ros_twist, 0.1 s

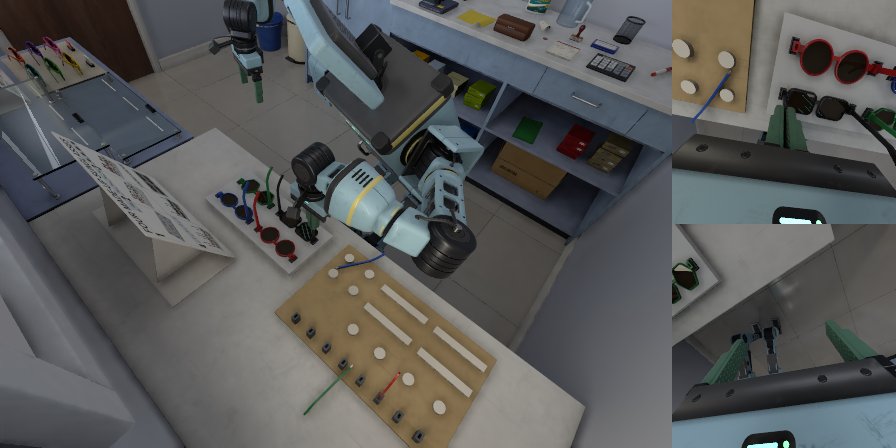R 401 -278 204, 0 0 -100, 0 -100 0, 110. L 447 207 103, -1 0 -100, 29 -96 0, 4. Base. Camera 702 662 793, -35 -49 -80, -85 52 6

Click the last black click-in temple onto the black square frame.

right_twist: {linear: {x: 0.000, y: 0.000, z: 0.000}, angular: {x: 0.00, y: 0.00, z: 0.00}}
right_gripper: {position: 0.110}
left_twist: {linear: {x: 0.001, y: 0.000, z: 0.010}, angular: {x: 0.00, y: 0.00, z: 0.00}}
left_gripper: {position: 0.024}
cmd_vel: {linear: {x: 0.000, y: 0.000}, angular: {z: 0.00}}
